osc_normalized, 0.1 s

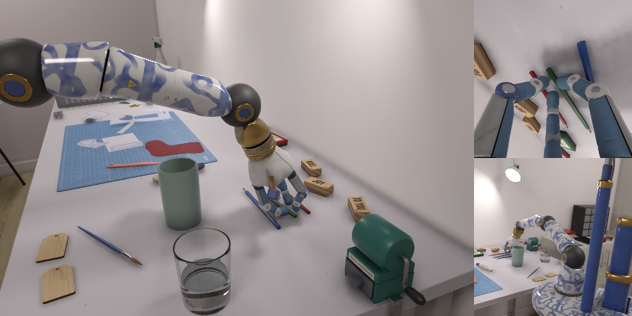R 657 -435 19, 40 -15 -91, -13 97 -21, 14, tips 0 -14 147, 12 7 147, -14 8 147. Camera 99 -801 406, 68 62 -39, 66 -75 -4

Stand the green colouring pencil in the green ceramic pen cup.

[0.001, -0.004, -0.008, 0.000, 0.000, 0.000, 0.95, 0.000, 0.017, 0.000, -0.015, -0.011, -0.002, 0.012, -0.010, 0.004]
